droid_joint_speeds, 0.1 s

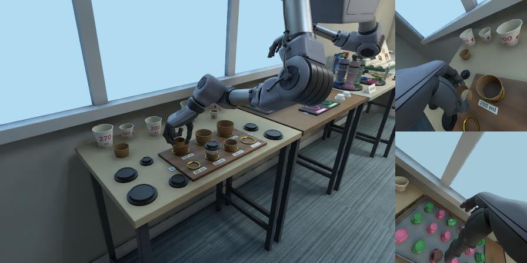R joints -14 43 135 26 -78 30, 404 -361 279, 0 0 -100, 100 0 0, 96, tips 15 -12 123, 26 105 124, 5 106 125, -16 106 122, -40 102 103. L joints -40 25 116 -18 -60 78, 244 443 94, 0 0 -100, -62 -78 0, 34, tips 15 -21 125, 23 -70 125, 5 -70 125, -11 -40 64, -27 -38 57. Torso joints 603. Base. Camera -409 902 514, 69 -58 -44, -64 -77 0

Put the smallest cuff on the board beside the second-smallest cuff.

[0.01, -0.04, 0.01, -0.02, -0.02, -0.02, 0.00, 0.000, 0.000, 0.000, 0.000, 0.000, 0.000, 0.000, 0.000, 0.000, 0.000, 0.000, 0.000, 0.000, 0.000, 0.000, -0.27, -0.28, -0.21, -0.45, 0.23, 0.51, 0.68, 0.000, 0.000, 0.000, 0.000, 0.000, 0.000, 0.000, 0.000, 0.000, 0.000, 0.000, 0.000, 0.000, 0.000, 0.000, -0.001, 0.000, 0.000, 0.00]
